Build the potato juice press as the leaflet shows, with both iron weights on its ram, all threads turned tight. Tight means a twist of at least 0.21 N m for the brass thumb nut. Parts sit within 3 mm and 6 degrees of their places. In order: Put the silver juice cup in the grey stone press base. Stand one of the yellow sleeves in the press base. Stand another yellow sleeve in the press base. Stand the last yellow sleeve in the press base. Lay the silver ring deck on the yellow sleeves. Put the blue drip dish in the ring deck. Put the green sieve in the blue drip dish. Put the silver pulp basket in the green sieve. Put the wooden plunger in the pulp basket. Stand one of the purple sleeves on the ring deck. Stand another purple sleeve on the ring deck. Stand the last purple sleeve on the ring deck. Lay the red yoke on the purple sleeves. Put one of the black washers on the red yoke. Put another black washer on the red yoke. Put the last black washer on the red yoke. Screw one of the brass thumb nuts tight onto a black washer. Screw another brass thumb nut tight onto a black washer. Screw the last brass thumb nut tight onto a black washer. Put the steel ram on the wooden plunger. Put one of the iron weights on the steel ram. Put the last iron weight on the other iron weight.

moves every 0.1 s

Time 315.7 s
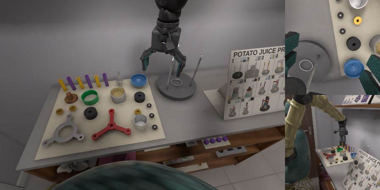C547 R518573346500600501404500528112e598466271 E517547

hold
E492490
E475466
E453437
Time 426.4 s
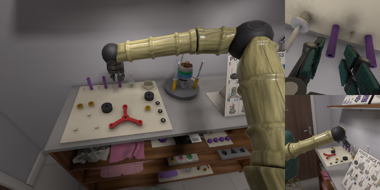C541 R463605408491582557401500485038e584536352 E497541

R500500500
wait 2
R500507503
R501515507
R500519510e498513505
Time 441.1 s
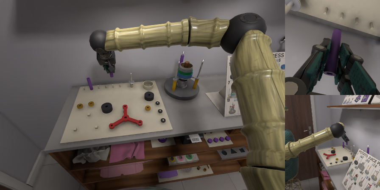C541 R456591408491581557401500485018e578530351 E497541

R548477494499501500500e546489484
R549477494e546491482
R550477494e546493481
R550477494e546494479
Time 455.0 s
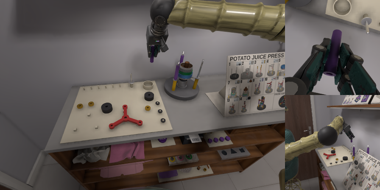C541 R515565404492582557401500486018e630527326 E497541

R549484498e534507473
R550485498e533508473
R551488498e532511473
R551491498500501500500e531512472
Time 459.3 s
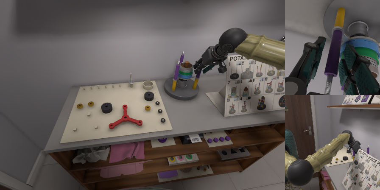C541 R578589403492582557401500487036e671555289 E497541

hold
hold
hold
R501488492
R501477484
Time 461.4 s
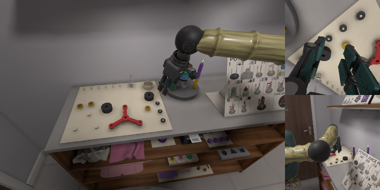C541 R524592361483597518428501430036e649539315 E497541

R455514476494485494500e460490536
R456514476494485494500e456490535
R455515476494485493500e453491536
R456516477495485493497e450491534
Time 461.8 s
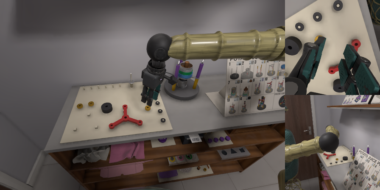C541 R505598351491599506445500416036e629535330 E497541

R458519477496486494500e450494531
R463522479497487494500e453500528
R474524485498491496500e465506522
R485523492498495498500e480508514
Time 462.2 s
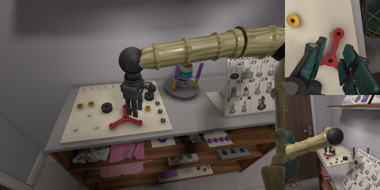C541 R490608342499600501462500408033e610534342 E497541

R495514497e492506506
hold
hold
hold
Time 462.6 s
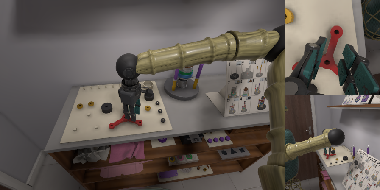C541 R489612342500600500463500407033e607535344 E497541

R499511500
R499522500
R500525500e498512505
R500520500e499513505
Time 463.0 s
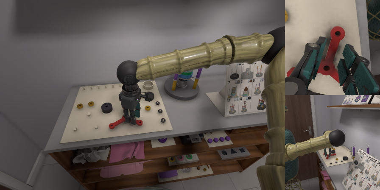C541 R489619342500600499463499407033e607538345 E497541

R500512500
hold
hold
R500499499501500500474
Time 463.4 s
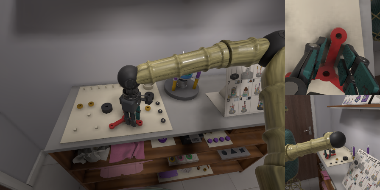C541 R488622342500600500463499407033e606541346 E497541

hold
R500500500500500500500
hold
hold
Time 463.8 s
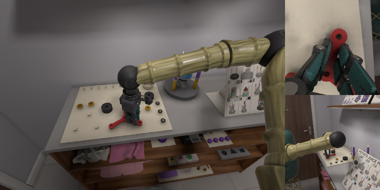C541 R489622342500600500463500407016e607540346 E497541

hold
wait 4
R500486500
R502471502e505487493
R507462505e512486489
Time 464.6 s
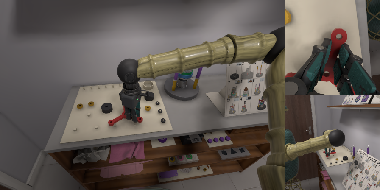C541 R489614342500600500463500407016e608537345 E497541

R514461510e517487486
R521462517e523487483
R526464521e526491482
R530467523e527495482
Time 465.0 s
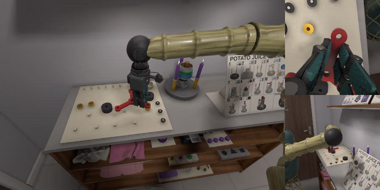C541 R499598350499600500463500407016e617532338 E497541

R532468525e527496481
R533468526e525496481
R534468526500501500500e525497481
R535468527e522497482
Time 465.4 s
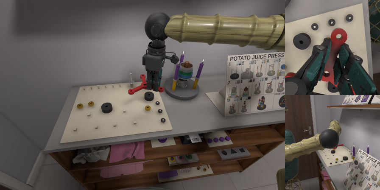C541 R514584361499600500462499407016e629531329 E497541

R535469527e518497484
R535471528e515498486
R536473529e515500487
R538477530e515503488
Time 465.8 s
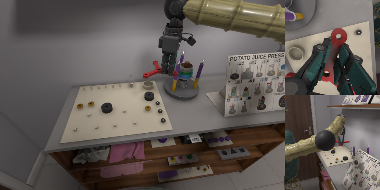C541 R530572374499600499462499407016e637531323 E497541

R540482531e513503489
R541488532e513505490
R541493533e512507492
R542498533e511508493
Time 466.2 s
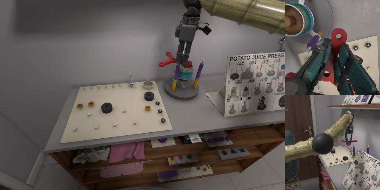C541 R548568388499600499462499407016e642533319 E497541

R542500533e509508494
R542501533e508508495
R540501532e506507497
R533501527e504506499
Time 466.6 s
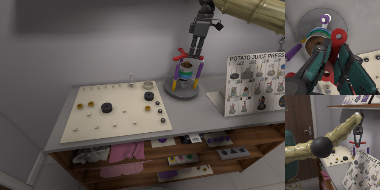C541 R566568401499600499462499407016e646537316 E497541

R524501520
R512500511
R503500503
hold
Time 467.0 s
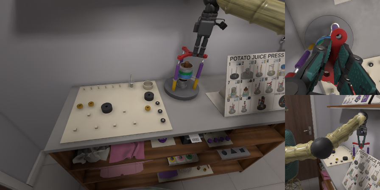C541 R571568405500600500462500407016e646538316 E497541

hold
hold
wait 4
R498503501
R498507502500501500500
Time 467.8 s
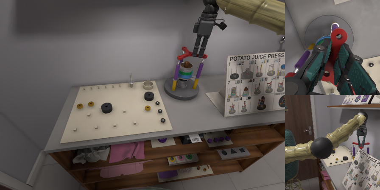C541 R570569406500600500462500407016e646538317 E497541

R499510501
R500510500
R500511500
R500512501
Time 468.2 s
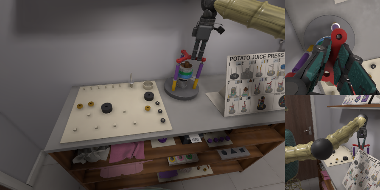C541 R570574406500600500462500408016e647539317 E497541

R500510500
R500508500
R499506500
R499501500
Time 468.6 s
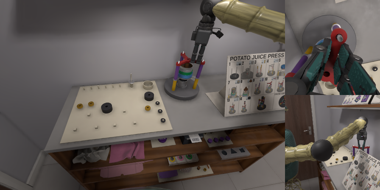C541 R570577406500600500462500408016e648540316 E497541

hold
hold
R499500500500500501518
hold
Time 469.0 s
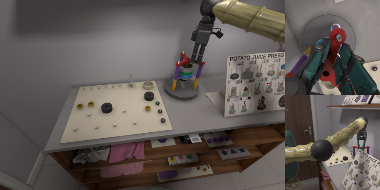C541 R570577406500600500462500407030e648540316 E497541

R500500501
hold
hold
hold
hold
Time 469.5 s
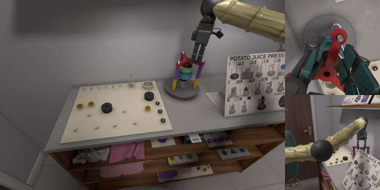C541 R570578406499600500462499408035e648541316 E497541

R499487500e498498501
R498475499500501499500e496493501
R492474494500504499500e495490501
R484482489500508500500
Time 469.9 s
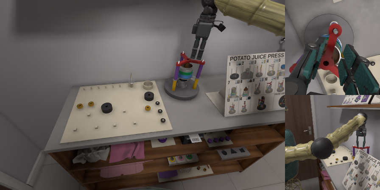C541 R568569404500600500458500409035e646538317 E497541

R475491485500513500500
R469496481500517500500
R466498479500518500500e493493504
R466499478500518500500e492493505
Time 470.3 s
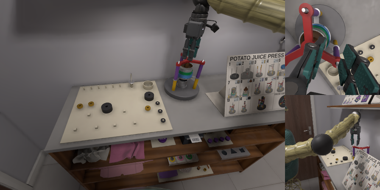C541 R555567396500600501437500422035e644534318 E497541

R466501478499518500500e491491505
R466500478499518500500e489489505
R465501478500518500500e488490506
R465504478500518500500e488490506
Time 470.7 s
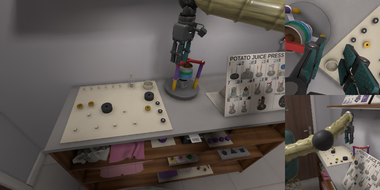C541 R540568387500600501418501443035e639529320 E497541

R466513479500518500500e488493507
R468522480500518501500e489497508
R474526484499514501500e492501508
R481525488499510500500e494502507
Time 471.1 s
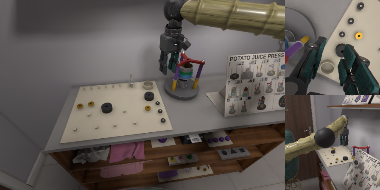C541 R528577379500600500407500463035e635527323 E497541

R485526491500508500500e495505507
R487527492500507501500e497506506
R487534491500507501500e496509508
R487539492500507500500e495510509
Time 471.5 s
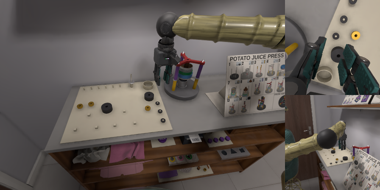C541 R522591375500600500403500474035e632530326 E497541

R490537494500505500500e497512508
R495529497e499511506
R499529498e501512505
R499533500e501514505
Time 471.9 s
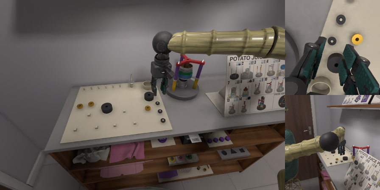C541 R520605374500600500403500477035e631535329 E497541

R499533500e501514505
R500528500e501512504
R500515500e502507502
hold
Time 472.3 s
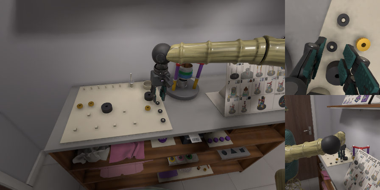C541 R520615374500600500403500477035e631540331 E497541

hold
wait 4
R500499500
hold
R500500500
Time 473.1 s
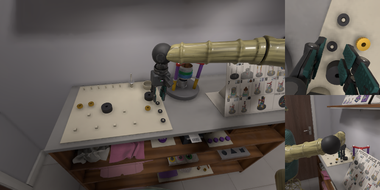C541 R520614374500600500403500477035e631540331 E497541

hold
R500502500
R500510499
R500519499
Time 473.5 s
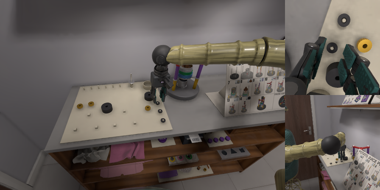C541 R520618374500600500403500477035e631540331 E497541

R500521500
R500518500e500509503
R500511499500501500500e501508502
hold
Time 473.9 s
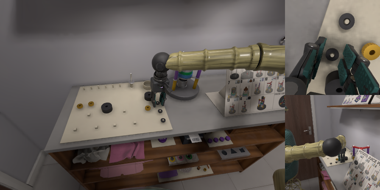C541 R521624374500600500403500477035e631544332 E497541

hold
R499499500500500500475
hold
hold
